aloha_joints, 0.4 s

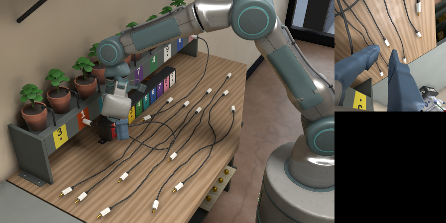R joints -21 32 84 17 71 -28, 543 274 146, -20 21 -96, -66 70 29, 24. Torso joints 60. Base. Camera -8 1009 886, 39 -71 -58, -87 -49 1
[-0.374, 0.550, 1.467, 0.291, 1.244, -0.491, 0.27, 0.060, 0.000, 0.000, 0.000]

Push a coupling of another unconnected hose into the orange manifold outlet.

[-0.430, 0.628, 1.463, 0.218, 1.269, -0.867, 0.27, 0.060, 0.000, 0.000, 0.000]
